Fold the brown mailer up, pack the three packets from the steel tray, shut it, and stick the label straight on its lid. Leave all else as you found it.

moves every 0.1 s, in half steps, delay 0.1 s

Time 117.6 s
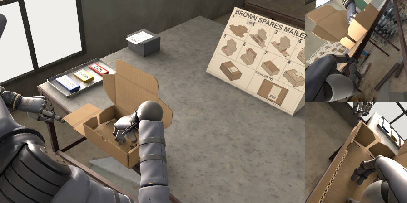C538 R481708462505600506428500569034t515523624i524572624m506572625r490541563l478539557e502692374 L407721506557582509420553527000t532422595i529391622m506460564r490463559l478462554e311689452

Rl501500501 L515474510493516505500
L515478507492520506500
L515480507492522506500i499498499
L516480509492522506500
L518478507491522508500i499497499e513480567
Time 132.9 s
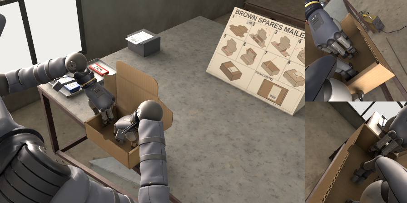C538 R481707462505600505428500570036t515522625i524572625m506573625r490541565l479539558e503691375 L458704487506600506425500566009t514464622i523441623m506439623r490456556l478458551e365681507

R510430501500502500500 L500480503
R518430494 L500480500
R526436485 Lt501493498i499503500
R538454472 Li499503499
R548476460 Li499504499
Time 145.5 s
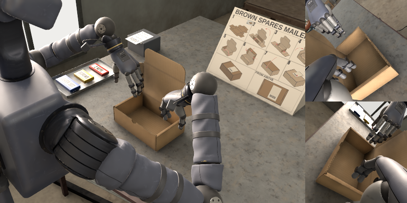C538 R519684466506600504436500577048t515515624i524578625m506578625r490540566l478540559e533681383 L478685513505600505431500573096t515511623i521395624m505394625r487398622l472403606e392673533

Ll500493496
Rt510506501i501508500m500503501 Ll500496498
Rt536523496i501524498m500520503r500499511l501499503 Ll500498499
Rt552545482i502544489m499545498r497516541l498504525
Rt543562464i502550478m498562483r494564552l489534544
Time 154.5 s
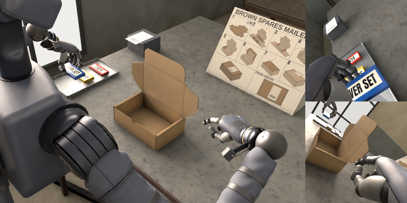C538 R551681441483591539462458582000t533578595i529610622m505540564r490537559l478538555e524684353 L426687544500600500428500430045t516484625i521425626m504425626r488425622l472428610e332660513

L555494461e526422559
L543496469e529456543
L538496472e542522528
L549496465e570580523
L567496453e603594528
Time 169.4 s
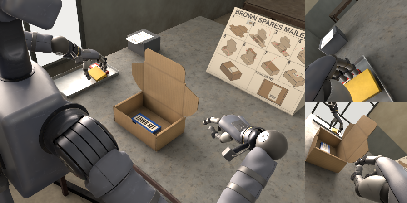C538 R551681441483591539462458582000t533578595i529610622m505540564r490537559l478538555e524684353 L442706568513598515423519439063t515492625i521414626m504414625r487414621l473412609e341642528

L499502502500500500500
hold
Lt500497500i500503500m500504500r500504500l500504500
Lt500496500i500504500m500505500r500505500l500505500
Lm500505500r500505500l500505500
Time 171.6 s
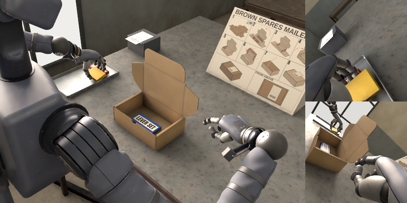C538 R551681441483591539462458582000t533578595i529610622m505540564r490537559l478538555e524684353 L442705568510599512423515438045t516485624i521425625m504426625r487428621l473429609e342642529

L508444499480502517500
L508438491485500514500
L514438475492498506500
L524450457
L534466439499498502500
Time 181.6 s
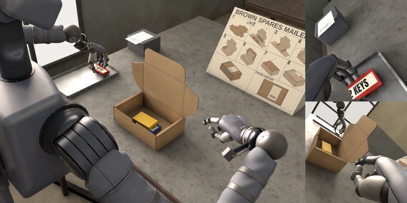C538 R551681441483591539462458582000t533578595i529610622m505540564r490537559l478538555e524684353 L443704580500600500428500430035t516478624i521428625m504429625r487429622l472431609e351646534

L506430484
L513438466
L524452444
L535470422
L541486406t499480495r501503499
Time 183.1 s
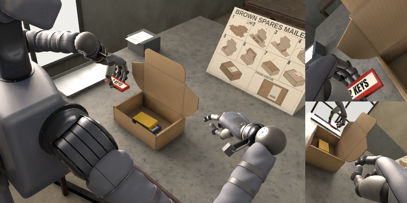C538 R553684451482591539462458582000t533578595i529610622m505540564r490537559l478538555e528685364 L472685516500600501429501430035t515478624i521428625m504429625r488429621l472431609e391657540

R498518567 L570504415499500502500e626520477
R484514555 L574508424
R475512544 L570518434
R470512535 L561528445
R479506521 L544538461
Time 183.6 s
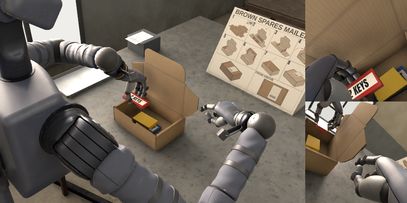C538 R550688467483591539462458582000t533578595i529610622m505540564r490537559l478538555e528687373 L491688495499600500429500430035t515478624i521428625m504429625r488429621l472431609e420663531

L528544477
L513544488
R500500500 L504540495
L500536500
L500528500t498480495m501506498e492506501
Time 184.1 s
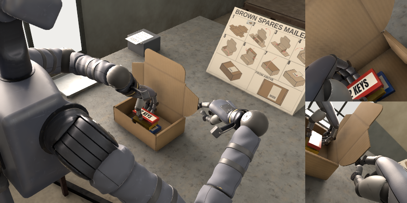C538 R548689469483591539462458582000t533578595i529610622m505540564r490537559l478538555e527688374 L496700490499600500429500430035t515478624i521428625m504429625r488429621l472431609e422668528

L500516500
hold
L499512502
hold
R498500499500498500500
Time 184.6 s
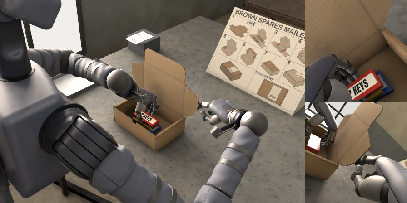C538 R548689469483591539462457582000t533578595i529610622m505540564r490537559l478538555e527688374 L497701490500600500429500429035t515479624i521429625m504429625r488429621l472431609e421668528

R487500484500490500500
R474502469500482500500
R464502471500482500500
R459500483500486500500
R453500493499494502500 L497512500
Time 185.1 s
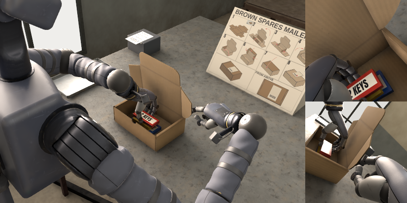C538 R541689463479591537452458577000t533578595i526608622m505540564r490537559l478538555e526688370 L497701490500600500429500429035t514479624i521429625m504429625r488429621l472431609e421668528

R446500501499504502500i503502499
R447500512500510500500i504504498 Lt500479495i500511498r500502500
R452500519500516500500
R455502525500526500500i504505498
R459502526502532501500i503504498
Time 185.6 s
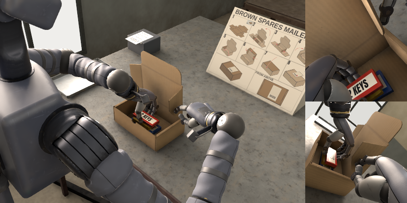C538 R528689466484591539463458583000t533578595i529608622m505540564r490537559l478538555e520693366 L497701490500600500429500429035t514479624i521429625m504429625r487429622l472431609e421668528

R472500523502528501500
R483498520502524501500i502504499
R487500518500522500500i501503499
R489502519500522500500i500503499
R491502526500526500500i499503499
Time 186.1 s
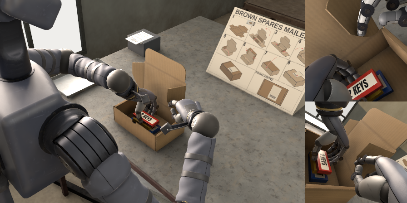C538 R523689471493590542484457589000t533578595i531609621m505540564r490537559l478538555e515697365 L497701490500600500429500429035t514479624i521429625m504428625r487429622l472431609e421668528

R494500529500530500500 Lt501479495r500503499
R497500521500522500500i499503499
R499500510500512500500
Ri499502499
Ri498502500
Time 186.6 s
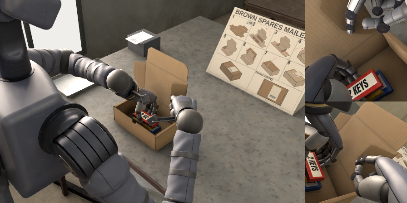C538 R522689475500590543499457590000t533578595i530611621m505540564r490537559l478538555e511700369 L497701490500600500429500430035t515479624i521429625m504428625r487429621l472431609e421668528

hold
Ri498501500
Ri498502499
hold
Ri499501499
Ri499500500
hold
Ri499499500 Lt502479495m500506499
Ri499499500
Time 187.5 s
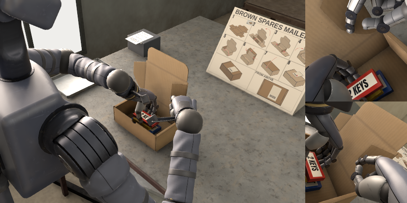C538 R522689475500590543498457590000t533578595i529611621m505540564r490537559l478538555e511700369 L497701490500600500429500430035t515479624i521429625m504428625r487429621l472431609e421668528

R501502498
R499502480500492500500
R498502459500484500500i499499501e504490459
R510502448500480500500
R523502446497480500500
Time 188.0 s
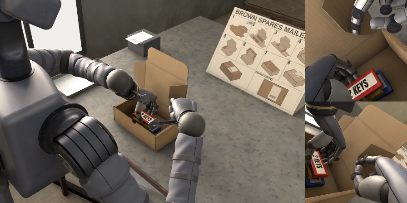C538 R522689469497590543491457590000t533578595i528610621m505540564r490537559l478538555e512698361 L497701490500600500429500430035t515479624i521429625m504428625r487429621l472431609e421668528

R529494451494484500500
R524488457490488499500i501500500
R513486458489492498500
R500486460489494498500
R497492476
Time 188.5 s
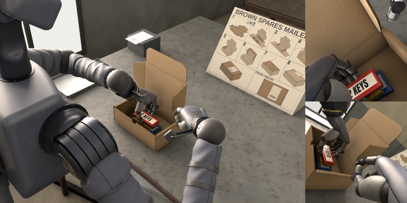C538 R527686456493593536480463591000t533578595i528609622m505540564r490537559l478538555e518690352 L497701490500600500429500430035t515479624i521429625m504429625r487429621l472431609e421668528

hold
hold
hold
hold
L497506500t502484497i500508498m500504499r500502500
L497500500t501495499i500503499m500502499r500501500
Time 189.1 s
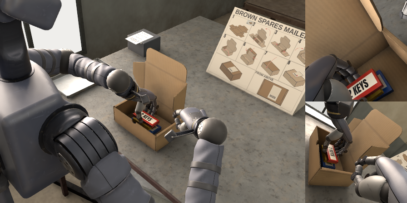C538 R526686454493594534479465591000t533578595i529609622m505540564r490537559l478538555e518690351 L496701490500600500429500430035t515479624i521429625m504428625r487429621l472431609e421668528

Lt500501500i500499500m500499500r500499500l500499500
L499496502t499502500i500498500m500498500r500498500l500497500
L497466500501500498500t499503500i500497500m500496500r500496500l500496500
R494500500497500497500 L496434502t500504500i500496500m500496500r500495500l500495500
R473500501491498487500 L495412503504502495500t500506500i500494500m500494500r500493500l500488500e518452513
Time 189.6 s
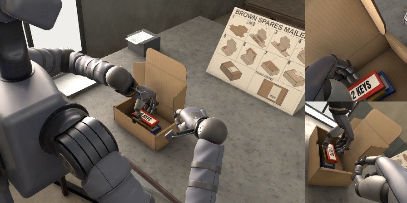C538 R526686454493594533479466592000t533578595i529609622m505540564r490537559l478538555e518689352 L496694490501600501429501430043t515482624i521425625m504425625r487425621l472427609e423665529

R449502506487494475500 L495402503507502492500m500495500l500490500e520420523
R442502516485492471500 L495394506511500491500r500496500e519392527
R442504527485490471500 L493390508512500489500e512372526
R449508543488488474500 L498390511512500489500e500364521
R456510560493486478500e512514590 L504392517510500488500e490366512
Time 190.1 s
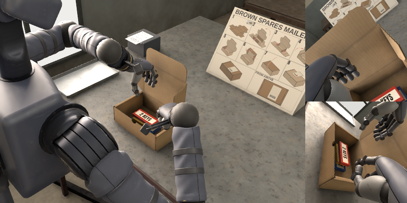C538 R513687460515596522465485592000t533578595i529609622m505540564r490537559l478538555e524689363 L495665493510599510429514431052t515487624i521420625m504420625r487419621l472418609e426636535

R463516564496484480500 L510396525512500486500e478372504
R472524557496484483500 L517404533513500488500e469386499
R485530545498486490500 L528422540512500489500e473422498
R495536530498488496500 L536446544509500489500e482466500
R500536518501492498500 L540476545509500489500
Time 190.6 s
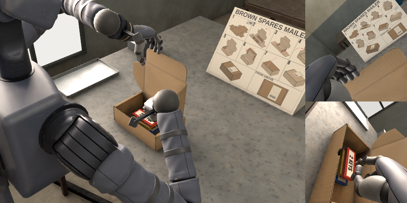C538 R507694473524595521451493587000t533578595i529609622m505540564r490537559l478538555e524692379 L502642502521596521432529433052t515487624i521420625m504420625r487419621l472418609e420611535

R501534511503494500500 L538500541507500492500
R502530504 L523508525504500495500
R502524501500500500500
R498514499
hold
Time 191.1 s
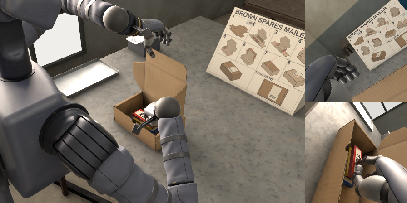C538 R507700475524594523449492586000t533578595i527611621m505540564r490537559l478538555e522693376 L507642508525594524433534434052t515487624i521420625m504420625r487419621l472417609e420613536

Ri502499500
R502508501
Ri503498500
hold
L499508502t500490500i500508500m500508500r500508500l500509500
Ri503497501 L497522500t500487500i500512500m500512500r500512500l500512500
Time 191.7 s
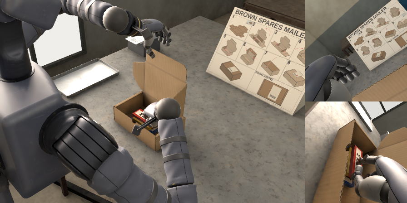C538 R507700475523594524450491586000t533578595i528611620m505540564r490537559l478538555e521694376 L507643508524594524433534434049t515485624i521422625m504421625r487421622l472419609e420613536

L497530500t500487500i500512500m500512500r500512500l500512500
Ri503496502 L500532500t500499500i500501500m500501500r500506500l500504500
L502532501t501492498i499503499m500502499r500505500l500504500
L500530500t500497500i500503500m500504500
L499522502t500497500m500505500e499504502
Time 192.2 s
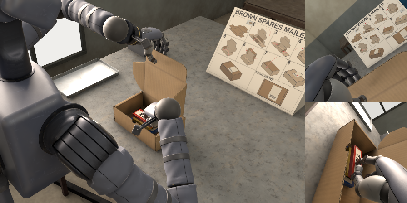C538 R507700475523594524450491586000t533578595i529611621m505540564r490537559l478538555e521694376 L506651508524594524433534434024t515471623i521433625m504432625r487434622l472432609e420618537

Ri503496502 L499512502
Lt500494498i500503499
Lt500499500i500501500m500501500
Ri502496501 L502500501t500496499i500502499
Ri502495501 Lt501492498i499505499m500503499
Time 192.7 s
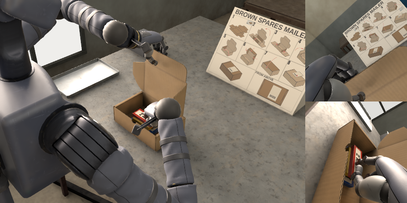C538 R507700475523594524450491586000t533578595i529611622m505540564r490537559l478538555e521693376 L506652508524594524433534434018t515469623i521436625m504435625r487435621l472432609e420618537

Lt500503501i500498501m500499500
Ri503496501 Lt500500501i500500501m500501500r500505500l500506500
Lt499502502i500502501m500504501l500505500
Lt500498501i500505500m500504500r500505500l500505500
Lt500497500i500505500m500505500r500505500l500505500
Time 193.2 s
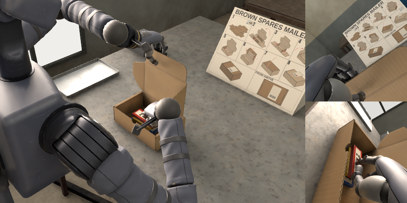C538 R507700475523594524450491586000t533578595i529611621m505540564r490537559l478538555e521693376 L506652508524594524433534434013t515467624i521440625m504439625r487439622l472438609e420618537

Ri502495501 Lt500496500i500505500m500505500r500505500l500505500
Lt500495500i500505500m500505500r500505500l500506500
Li500505500m500505500r500505500l501506500
Ri502494502 Lt500501500i500506500m500505500r500505500l501501500
Lt500498499i500504500m500503500r500505500l501501499
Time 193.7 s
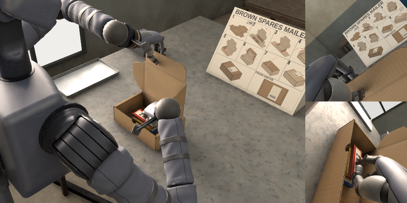C538 R507700475523594524450491586000t533578595i529610621m505540564r490537559l478538555e521693376 L506652508525594524433534434003t515464625i521447626m504446625r487447622l472444610e420618537

Lt501489497i500504498m500501499l501502499
Ri502493502 Lt502480493i499507496m500502498r501503499l500501500
Ri502493503 Lt502476490i499508495m500503497r501504498l500501500
Lt502478491r501506498l501502499
Lt502479492i499510496m500504498r501506497l501503499
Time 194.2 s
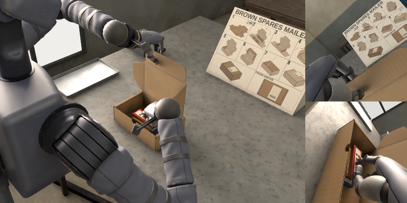C538 R507700475523594524450491586000t533578595i529610621m505540564r490537559l478538555e521693376 L506653508524594524433534434000t515462624i521448625m504447624r487448623l472443609e420618537

L500500500505498494500
L497502497515498486500r501506497
L494502495521498479500i500509496
L492504493522500477500
L492504493522500477500
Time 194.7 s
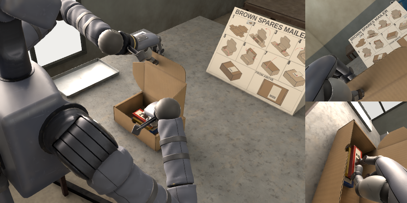C538 R507700475523594524450491586000t533578595i529610622m505540564r490537559l478538555e521693376 L506653507536586536438551440000t515462624i521449625m504448624r487448622l472443610e420620537

L494504495522498474500
L494506495522498474500e517508493
L494506495522498477500
L494506495524498476500
L494508495525498474500
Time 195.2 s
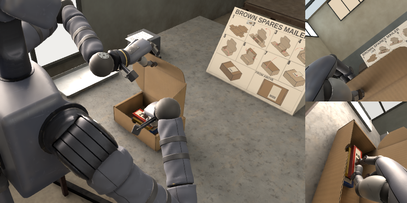C538 R507700475523594524450491586000t533578595i529610622m505540564r490537559l478538555e521693376 L504653506553567552452574454000t515463624i521449625m504448624r487448622l472443610e424623536

Ri503494501 L494510495525498474500e529514485
L492512493525498474500i499508497m501503499e532510485
L494512492524498476500e518556494
L494512495524498476500e497596503
Ri502493502 L493514496522498474500e492594501
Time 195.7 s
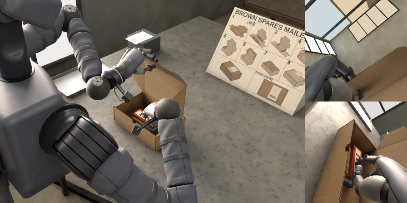C538 R507700475523594524450490586000t533578595i529610621m505540564r490537559l478538555e521694376 L502655504566541564470591472000t515462624i520448625m504448625r487448622l472443610e428634534

Ri502493503 L494516498521498476500e492578493
Ri502492503 L494520495520498480500e494566492
Ri502493503 L494522495519498482500e495558490
Ri502494502 L496530499516498482500e496552489
L497542500514498483500t502480492i500509496m500504498r502508496l501504499e495552488
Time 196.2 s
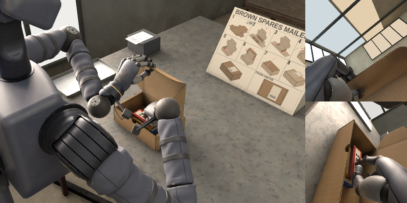C538 R507700475523594524450491586000t533578595i529609622m505540564r490537559l478538555e521694376 L500658502571516569489599489000t515461624i520448625m504447625r486447623l472443609e426651533

L500546503510498488500e491552489
L506544508e484550491
L508534509e481540494
L505522507t501482493i499511496m500506497r501506497
L503518505
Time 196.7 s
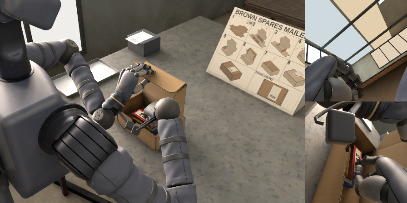C538 R507700475523594524450491586000t533578595i529610622m505540564r490537559l478538555e521694376 L500664502571506570496600495000t515460624i521446626m504445625r487447622l473446609e423660531

hold
L502508504
L499494502e485512503
L500480503496500505500e476518503
L503472505496500505500e476516503
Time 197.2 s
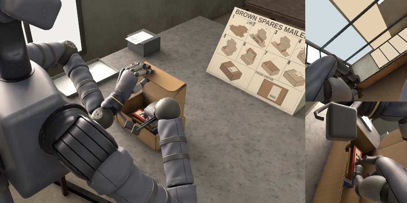C538 R507700475523594524450490586000t533578595i529610622m505540564r490537559l478538555e521694376 L500661501571508570494600495000t515460624i520447625m504447625r487447622l473447609e420662531

L505476507496500505500e485508503
Ri502495501 L503488505e493502502
Le498502499
hold
hold
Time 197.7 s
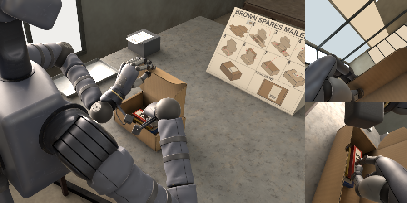C538 R507700475523594524450491586000t533578595i529610621m505540564r490537559l478538555e521694376 L500658502571511569492599493000t515461624i521448626m504447625r487447622l473445609e418663532

Ri502494502 Li500509497r502507497
Lt501486495i500507497m501504498r501505498
Lt500495498i500502499m500501499r500502499l500501500
Lt500501500i499499500m500499500r500499500l500499500
Lt500502500i499498500m499498500r500498500l500498500
Lt500503500i500497500m500497500r500496500l500498500
Ri502493503 Lt500504500i500496500m500496500r500496500l499495500
Lt500512500i500487500m500488500r500490499l498487500
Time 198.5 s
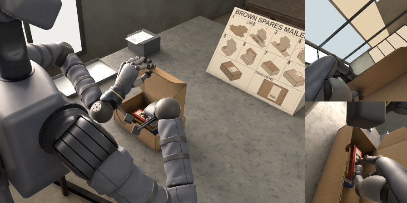C538 R507700475523594524450491586000t533578595i529610621m505540564r490537559l478538555e521694376 L500658502571510570492599493004t515464624i520445625m504444625r487444622l473442610e418663532

Lt500519500i500481500m500481501r501481499l499480499
Ri502494502 Lt500517500i501482500m500483501l500483500
Lt500511500i501488500m500488500r501489500l501488499
Lr500494500l500496500
Ri502495501 Lr500496500
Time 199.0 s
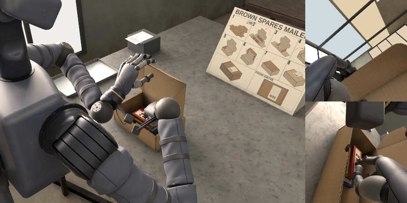C538 R507700475523594524450490586000t533578595i529609622m505540564r490537559l478538555e521694376 L500658502571510570492599493045t515484624i521423626m504423625r488424621l473419609e418663532

Li500499500
hold
hold
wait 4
Le482530493
Le463560484
